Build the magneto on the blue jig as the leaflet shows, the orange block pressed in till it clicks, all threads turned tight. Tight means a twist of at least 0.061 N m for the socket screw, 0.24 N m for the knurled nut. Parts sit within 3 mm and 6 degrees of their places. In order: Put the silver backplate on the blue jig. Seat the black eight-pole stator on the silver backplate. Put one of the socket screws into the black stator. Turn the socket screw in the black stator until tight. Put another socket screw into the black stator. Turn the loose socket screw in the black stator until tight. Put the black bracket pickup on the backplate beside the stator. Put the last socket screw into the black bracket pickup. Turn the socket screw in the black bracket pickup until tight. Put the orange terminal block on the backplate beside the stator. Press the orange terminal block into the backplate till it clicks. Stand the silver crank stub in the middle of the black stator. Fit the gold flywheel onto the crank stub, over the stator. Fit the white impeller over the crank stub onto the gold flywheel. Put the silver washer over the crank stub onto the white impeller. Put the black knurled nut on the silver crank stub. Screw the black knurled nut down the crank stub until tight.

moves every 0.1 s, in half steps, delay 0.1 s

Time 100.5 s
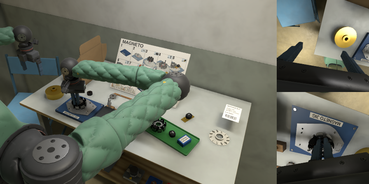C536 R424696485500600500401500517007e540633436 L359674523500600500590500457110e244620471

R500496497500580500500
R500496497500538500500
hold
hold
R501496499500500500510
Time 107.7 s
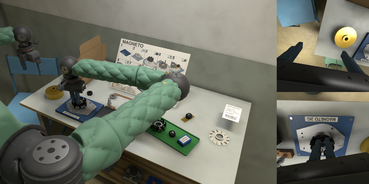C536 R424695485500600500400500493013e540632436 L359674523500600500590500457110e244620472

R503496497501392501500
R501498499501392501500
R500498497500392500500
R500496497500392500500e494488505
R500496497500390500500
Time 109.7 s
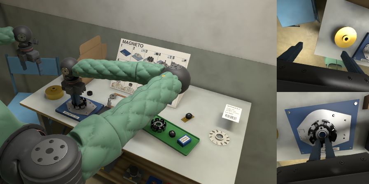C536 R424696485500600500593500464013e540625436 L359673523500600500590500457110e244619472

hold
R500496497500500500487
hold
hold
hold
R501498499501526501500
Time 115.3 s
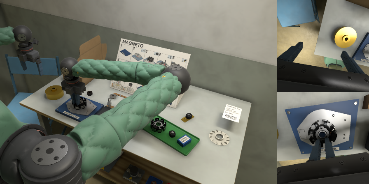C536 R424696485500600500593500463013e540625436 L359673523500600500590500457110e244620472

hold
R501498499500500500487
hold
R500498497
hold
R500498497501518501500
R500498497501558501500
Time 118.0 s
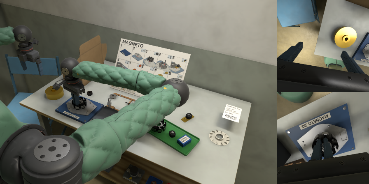C536 R424696485500600500420500560007e540639435 L360673523500600500590500457110e244620472

R501498499500500500510
R503498497500500500506
hold
R502498496
R502492496
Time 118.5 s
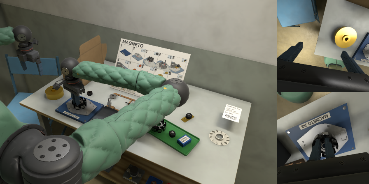C536 R424696485500600499420500560013e540639434 L359674523500600500590500457110e244620472

R500478497
R510458496501492499500
R526438495501476499500
R551436491500456500500
R580446489500432500500
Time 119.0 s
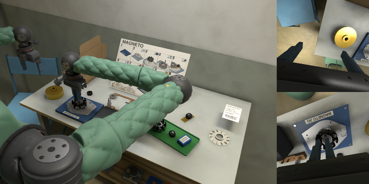C536 R432684484500600500408500539013e545632432 L359674523500600500590500457110e244620472

R598468486500418500500
R607480486500408500500
R604490486499408499500e562486432
R607496486499406499500e561488428
R605504488500408500500e557496426
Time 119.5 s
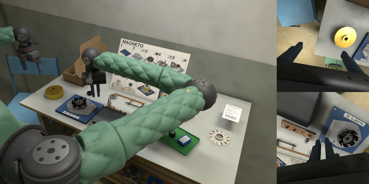C536 R458681481500600500406501465013e563627412 L360673523500600500590500457110e244620471

R595512489500416500500
R587516488500424500500
R571528489500436500500
R556536492500452500500
R537538493500468500500
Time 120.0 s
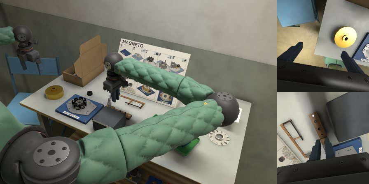C536 R480688479500600500448500414013e574629396 L360673523500600500590500457110e244621471

R520534495500482500500
R509526498
R503514497501498499500
hold
R500498497500500500500
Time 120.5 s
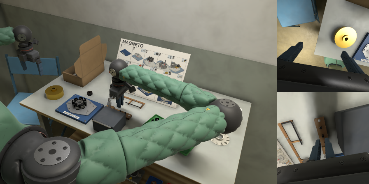C536 R482694479500600501454501411013e575632394 L359674523500600500590500457110e244621471

hold
hold
R503508497500500500503e494502505 Le508488512
R503522497e494510505
R500532497e496518504
R500538497e494522508
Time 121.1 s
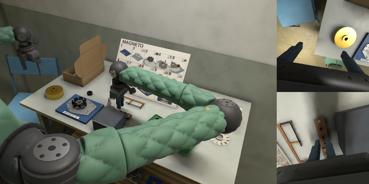C536 R482699479500600500454500411016e575634394 L359674523500600500590500457110e244619471

R501524499e494514508
R500516497
R500504497
hold
hold
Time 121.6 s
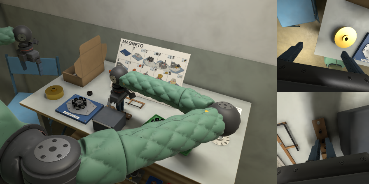C536 R482703479500600500454500411016e574636394 L359673523500600500590500457110e244620471

hold
R501498499500500500484
hold
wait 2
R500492497
R500482497
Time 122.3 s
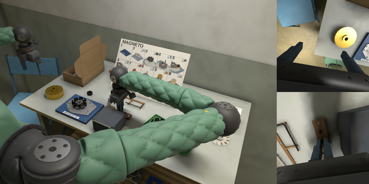C536 R482702479500600500454500411007e574635394 L359674523500600500590500457110e244620471

R500466497
R500452497
R500450497
R500462497
R501476499
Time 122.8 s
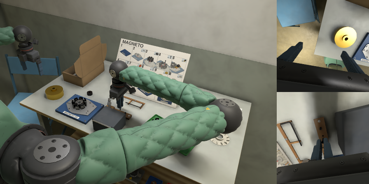C536 R482692479500600500454500411007e575631394 L359673523500600500590500457110e244620471

hold
hold
hold
hold
R497486503500494500500
R494474511500484500500
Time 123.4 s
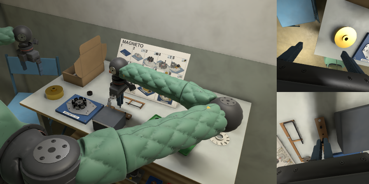C536 R482690479500600500455500411007e575630394 L360673523500600500590500457110e244620471

R485472528500466500500
R477476543500448500500
R474482546500446500500
R479490539501452501500e471492545
R473494536501444501500 Le508498509
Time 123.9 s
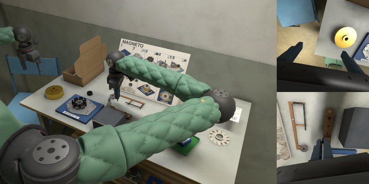C536 R477686488500600499489499401007e569627404 L359674523500600500590500457110e244620471

R465492535503432500500
R452490530503416500500
R440494523500404500500
R436492516500400500500
R437492506500404500500
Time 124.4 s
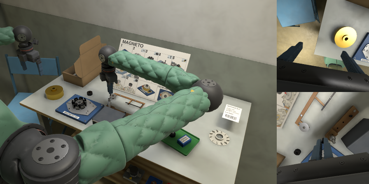C536 R462684497500600500566500425007e560625417 L359674523500600500590500457110e244619471

R443492498501414501500
R449492495501426501500
R459494494500442500500
R465494491500450500500
R461496490500446500500
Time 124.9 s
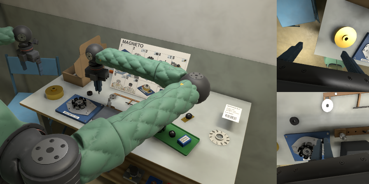C536 R450683497500600500598500480007e553624424 L359673523500600500590500457110e244619471

R452496489500434500500
R444496489500422500500
R440498487500416500500
R444504489500420500500
R452508489500434500500e463506531
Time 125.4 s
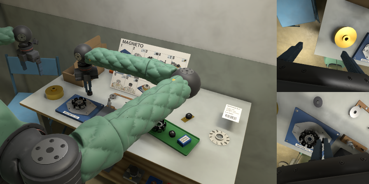C536 R435684494500600500588500548007e545624432 L359674523500600500590500457110e244619471

R462516491501448501500e471508524
R475522493501462501500
R489524494500480500500
R497514497500494500500
hold
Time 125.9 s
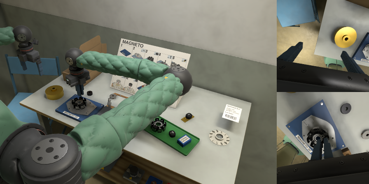C536 R429689493500600500570500571007e541626435 L360673523500600500590500457110e244619472

R500500497
hold
hold
R501502499
R501508499
R500510497
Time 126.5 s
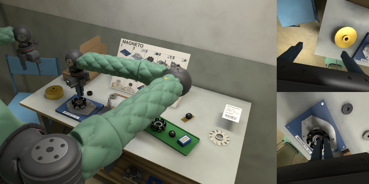C536 R429691493500600500570500571007e541627435 L359674523500600500590500457110e244619471

R500508497
R500504497
hold
hold
hold
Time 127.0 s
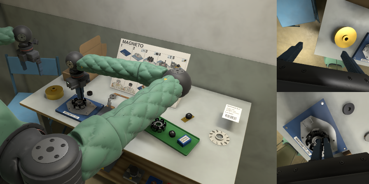C536 R429692493500600500570500571007e541628435 L359674523500600500590500457110e244619471

R500502497
R500508497
R501512499
R503512497
R502510496
R500506497500508500500
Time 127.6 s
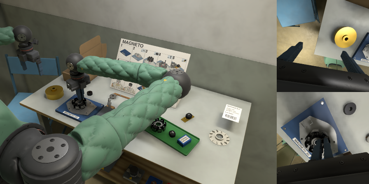C536 R429695493500600500570500571007e541630435 L359674523500600500590500457110e244619472

R500502497500546500500
R500500497500588500500
R500500497500608500500
R500500497500610500500
R500500497500612500500
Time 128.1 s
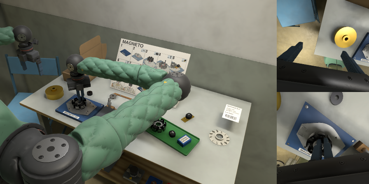C536 R429696493500600500600500506007e541633435 L359674523500600500590500457110e244619472

R500500497500614500500
R500500497500616500500
R500500497500614500500
R500500497500614500500
R500500497500612500500
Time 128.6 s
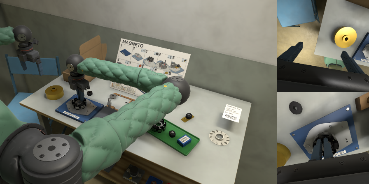C536 R429696493500600500564500423007e540638434 L359674523500600500590500457110e244619472

R500500497500614500500
R500500497500612500500
R499500499500612500500
R499500499500616500500
R500500497500612500500
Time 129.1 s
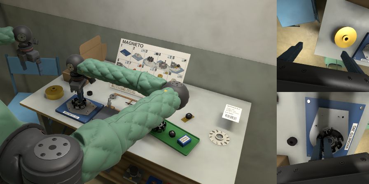C536 R429696493500600500456500410007e540644434 L360673523500600500590500457110e244619472

R500500497500612500500
R500500497500612500500
R500500497501614499500
R500500497501614499500
R500500497500614500500
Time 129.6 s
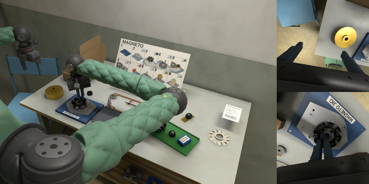C536 R429696493501600500402501481007e539651433 L359674523500600500590500457110e244619472

R500500497501614501500e490530498
R500500497500606500500
R500500497500568500500
hold
hold
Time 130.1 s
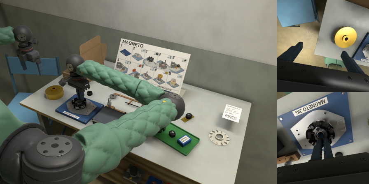C536 R429696493500600500419500559007e538656432 L359673523500600500590500457110e244619472

hold
R500500497500502500510
R500500497500502500506
hold
R501496499
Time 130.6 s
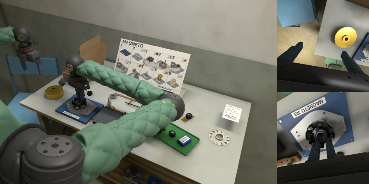C536 R429697493501600500420501560013e538656432 L359674523500600500590500457110e244619472

hold
hold
R500492497500488500500
R500486497500466500500
R500486497501438501500
R500490497501410501500
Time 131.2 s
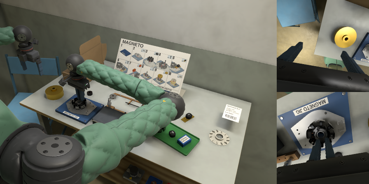C536 R429695493500600500408500539013e538653432 L359674523500600500590500457110e244619472

R501494499500392500500
R501496499500388500500
R500498497500386500500
R500498497500388500500
R502498496500388500500
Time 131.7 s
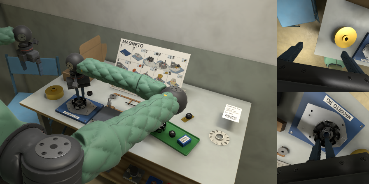C536 R429695493501600500413500450013e539646434 L359674523500600500590500457110e244619472

R501496499500384500500
R500496497500386500500
R500496497500390500500
R501496499499392501500
R501498499499392501500
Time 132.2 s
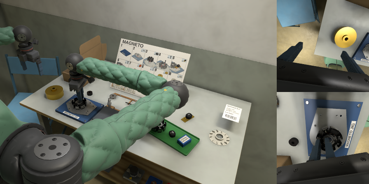C536 R429694493500600500509500400013e540640434 L359673523500600500590500457110e244619472

R500498497500390500500
R500496497501392501500
R500496497501390501500
R502500496500410500500
R500504497500440500500
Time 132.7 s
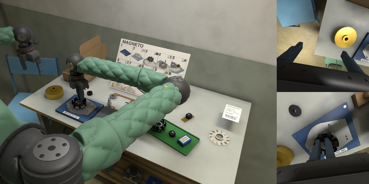C536 R429695493500600500584500445013e541635434 L359673523500600500590500457110e244619472

R500504497500470500500
R500502497
R500500497
hold
hold
